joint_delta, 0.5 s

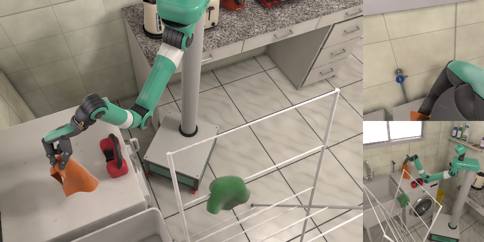R joints 10 51 101 -24 -103 64, 809 -185 1328, 61 11 -79, 21 -98 3, 0, tips 24 39 153, 26 61 154, 9 56 79. Camera 1067 404 2288, -52 -20 -83, -37 93 0

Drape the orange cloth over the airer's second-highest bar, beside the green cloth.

Rt500533487i506469484m500500500
